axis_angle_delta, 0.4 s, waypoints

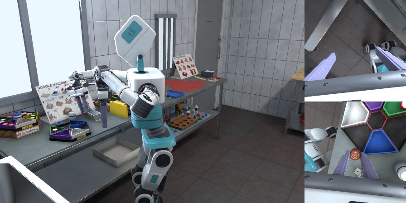R 456 -153 984, -22 16 -96, 76 -59 -27, 35. L 300 320 1106, 0 0 -100, 0 -100 0, 128. Base. Camera 250 1572 1626, -15 -93 -32, -99 16 0

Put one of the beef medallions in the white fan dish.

right position: 2.6 11.2 -2.1; rotation: 0.33 0.40 0.85 7.1; gripper: 3.4
left position: 0.0 0.0 0.0; rotation: -0.89 0.44 -0.13 0.1
base: 0.0 0.0 0.0
